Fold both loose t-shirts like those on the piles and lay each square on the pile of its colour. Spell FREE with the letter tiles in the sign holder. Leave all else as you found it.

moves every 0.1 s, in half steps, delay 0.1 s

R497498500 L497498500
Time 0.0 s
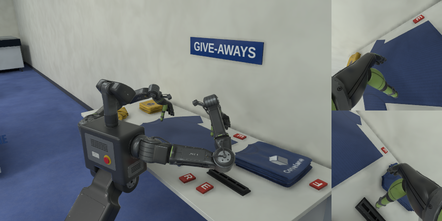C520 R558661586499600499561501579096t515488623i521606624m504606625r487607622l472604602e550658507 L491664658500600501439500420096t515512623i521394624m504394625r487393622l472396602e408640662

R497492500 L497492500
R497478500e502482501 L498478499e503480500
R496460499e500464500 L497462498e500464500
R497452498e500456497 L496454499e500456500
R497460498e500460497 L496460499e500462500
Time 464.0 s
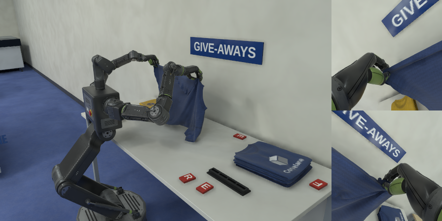C520 R540607660551582528571442540000t517546622i522560626m504558626r487550622l473553609e481632581 L473607798545582535434557451000t516453621i522442626m505445624r488450622l472447610e369611798

hold
B498500500
B493499500
B486498500
L490494500501498498500 B478498500
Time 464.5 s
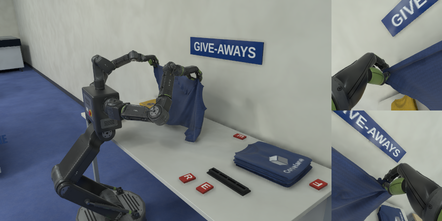C520 R539608660550582528571442540000t517546622i522560626m504558626r487550622l473553609e480632580 L472608797545582534434557451000t516453621i522442626m505445624r488450622l472447610e368611797

B470497500
B463497500
R498494493 B456496500
B451495499
B445495499
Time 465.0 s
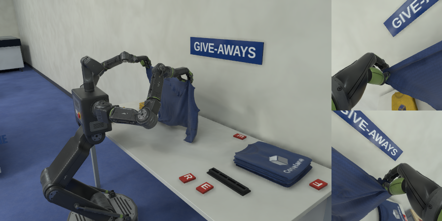C520 R523607648550582528571442540000t517546622i522560626m504558626r487550622l473553609e465632570 L455607786546582535435557451000t516453621i522442626m505445624r488450622l472447610e354611787

B441494499
B436494500
B433494500
B431494500
B430493499
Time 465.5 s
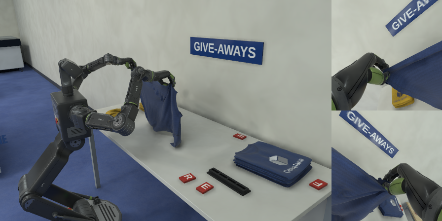C520 R495607629551582528571442540000t517546622i522560626m504558626r487550622l473553609e438632552 L428607767546582535434558451000t516453621i522442626m505445624r488450622l472447610e327611769

B428493499
B428493499
B429493500
B431493500
B433493499
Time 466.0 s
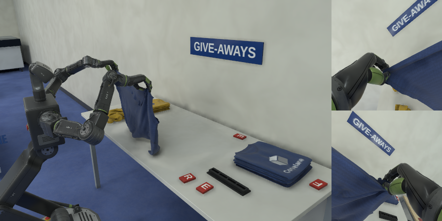C520 R462607606551582528571442539000t517546622i522560626m504558626r487550622l473553609e406632530 L396607744546582535434558451000t516453621i522442626m505445624r488450622l472447610e296611747

B437494499
B441495499
B446495500
B451495500
B457496500
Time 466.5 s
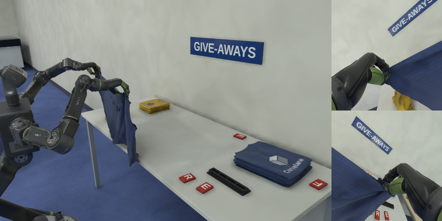C520 R436607588551581528571442539000t517546622i522560626m504558626r487550622l473553609e379632511 L369607726546582535434558451000t516453621i522442626m505445624r488450622l472447610e269611728

B464497499
B471497500
B479498500
B486499500
hold
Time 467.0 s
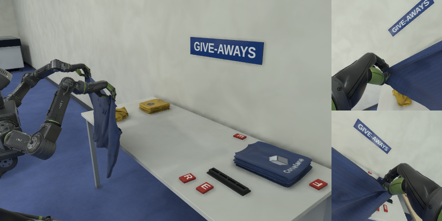C520 R422607578551581528571442539000t517546622i522560626m504558626r487550622l473553609e363632501 L355607716546582535434558452000t516453621i522442626m505445624r488450622l472447610e253611718

hold
hold
Rl500499500
hold
hold
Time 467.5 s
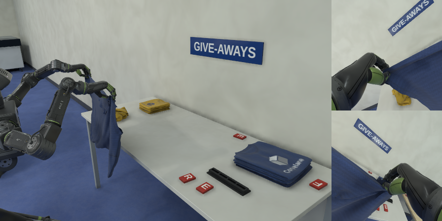C520 R422608578551582528572442539000t517546622i522560626m504558626r487550622l473552609e362632500 L356607717546582535434557451000t516453621i522442626m505445624r488450622l472447610e252611717

L492496504
hold
hold
hold
R497498500500500500500 L497498500500500500500
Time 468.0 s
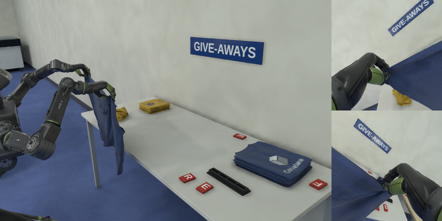C520 R422607578551582528572442539000t517546622i522560626m504558626r487550622l473552609e362632500 L356607717546582535434557451000t516453621i522442626m505445624r488450622l472447610e252611717

hold
hold
R499496494
hold
hold
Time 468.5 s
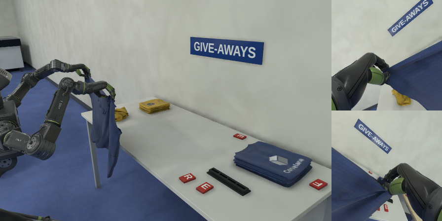C520 R421607579551582528571442539000t517546622i522560626m504558626r487550622l473552609e362632500 L356607716546582534434557452000t516453621i522442626m505445624r488450622l472447610e252611717

hold
hold
hold
hold
hold
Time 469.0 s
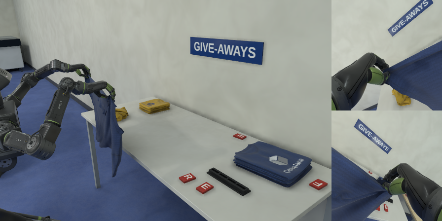C520 R421607578550582528571442539000t517546622i522560626m504558626r487550622l473552609e362632500 L356607716546582534434557452000t516453621i522442626m505445624r488450622l472447610e252611717

hold
hold
hold
hold
hold
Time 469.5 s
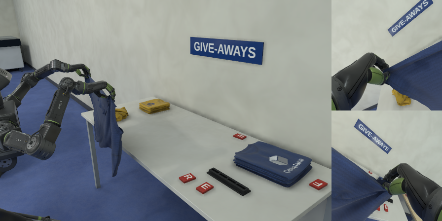C520 R421607578551582528571442539000t517546622i522560626m504558626r487550622l473552609e362632500 L356607716546582534434557452000t516453621i522442626m505445624r488450622l472447610e252611717

hold
hold
hold
hold
hold
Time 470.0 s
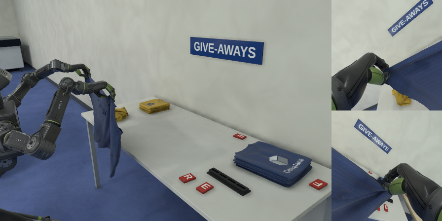C520 R421607578551582528571442539000t517546622i522560626m504558626r487550622l473552609e362632500 L356607716546582534434557452000t516453621i522442626m505445624r488450622l472447610e252611717

R501518498498500503500 L496518502498498503500
R502540497495500506500 L496540502495498506500
R502558497493500510500 L498558503494500508500
R502564497493500510500 L498566506494500508500
R503574500494500508500 L496576505493500510500
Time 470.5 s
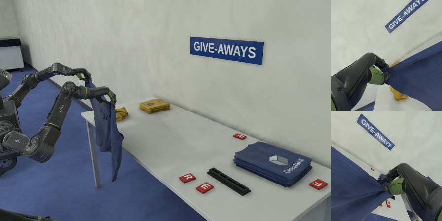C520 R421617578546585526574447542000t517546622i522560626m504558626r487550622l473552609e361634498 L356617716542585532431553450000t516453621i522442626m505445624r488450622l472447610e252614718

R504582498494500508500 L498582503491498508500e495522506
R504588498495498511500 L499588502492498507500e495522506
R504592498495498511500 L499592502494500508500
R504596498493500510500 L499596502493500510500
R504598498493500510500 L498598503493498510500
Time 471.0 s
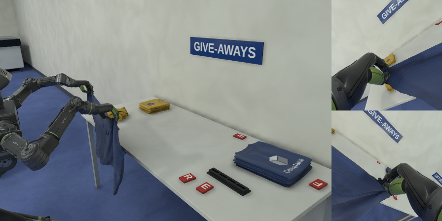C520 R422641579538590522578456545000t517546622i522560626m504558626r487550622l473552609e357639493 L356640716535590526427544447000t516453621i522442626m505445624r488450622l472447610e252620720

R504598498493498510500 L498598503493498510500
R504596498494500508500 L499596502494500508500e502524504
R504596498496500509500 L499594502494500508500
R504592498495500511500 L496590502494500508500
R504584498493500510500e502506501 L498584503493500510500
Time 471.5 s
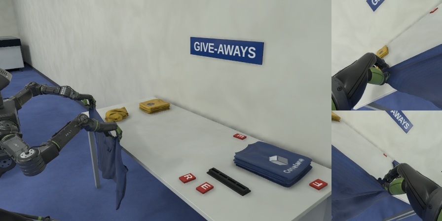C520 R423667579529594518581466547000t517546622i522560626m504558626r487550622l473552609e355644491 L357666715528594521424535445000t516453621i522442626m505445624r488450622l472447610e253628721

R503578500494498508500e504506505 L498578503493498510500
R502570497494498508500e502516504 L499570502492498507500
R502564497493500510500e507518510 L499562502494500508500
R504550498493500510500e509514512 L499550502494500508500
R503536500494498508500e509510512 L498536503494500508500
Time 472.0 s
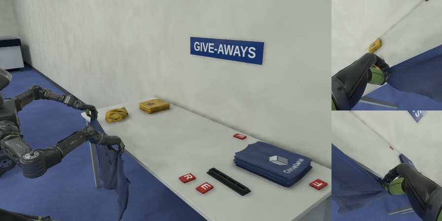C520 R423687579521597513583476550000t517546622i522560626m504558626r487550622l473552609e355647492 L357685715520597515421525443000t516453621i522442626m505445624r488450622l472447610e256634721

R501520498e505504506 L498520503
R500506497499500502500 L496506502499498502500
hold
hold
hold
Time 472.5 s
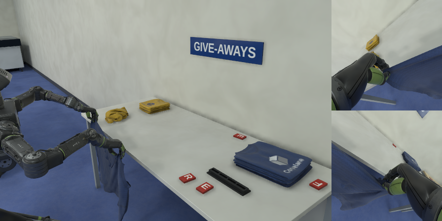C520 R423691579518598511583479551000t517546622i522560626m504558626r487550622l473552609e356648493 L357689715517598513421521442000t516453621i522442626m505445624r488450622l472447610e258636721

L498498503
hold
hold
B502500500
B506501500
B512501500
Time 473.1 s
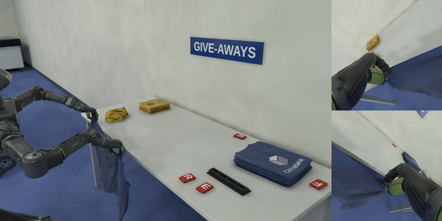C520 R423690579518598511583479551000t517546622i522560626m504558626r487550622l473552609e357648494 L357689715517598513421521442000t516453621i522442626m505445624r488450622l472447610e258636721

B518502500
B525502500
B531503500
B536503501
B540504501
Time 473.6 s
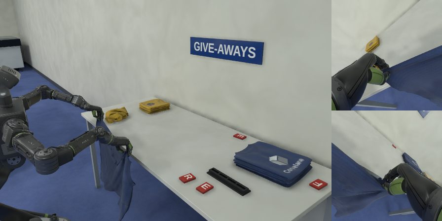C520 R434691586518598511583479551000t517546622i522560626m504558626r487550622l473552609e366648500 L368689722517598513421521442000t516453621i522442626m505445624r488450622l472447610e267636727

B545504500
B550505500
B553505500
B556506501
B559506501
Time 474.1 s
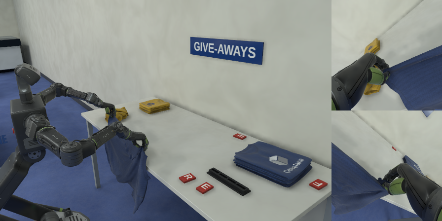C520 R455691601518598511583479551000t517546622i522560626m504558626r487550622l473552609e387648514 L390690737517598513421521442000t516453621i522442626m505445624r488450622l472447610e288636741

B562506500
B564506500
B564506500
B564506501
L495496504500500500500 B564506501
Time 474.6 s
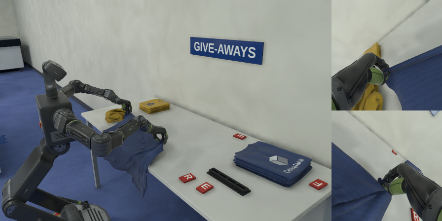C520 R484691621517598511583479551000t517546622i522560626m504557626r487550622l473552609e415648533 L418690757517598513421521442000t516453621i522442626m505445624r488450622l472447610e315636760

B563506501
L496498502 B562506500
B560506500
B557505500
B554505501
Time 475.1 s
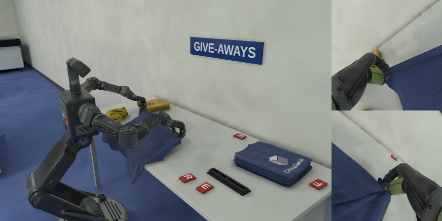C520 R511691640517598511583479551000t517546622i522560626m504557626r487550622l473552609e443648552 L445690776517598512421521442000t516453621i522442626m505445625r488450622l472447610e343636780

B551505501
B546505500
B541504500
B536503500
B531503500
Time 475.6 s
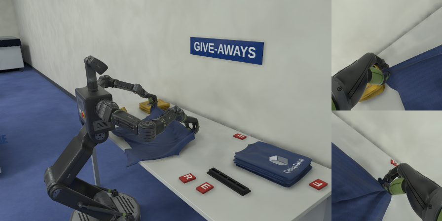C520 R532691655517598511583479552000t517546622i522560626m504557626r487550622l473552609e465648567 L466690790517598512421521442000t516453621i522442626m505445625r488450622l472447610e365636795

B526503500
B520502500
B514501500
B508500500
hold
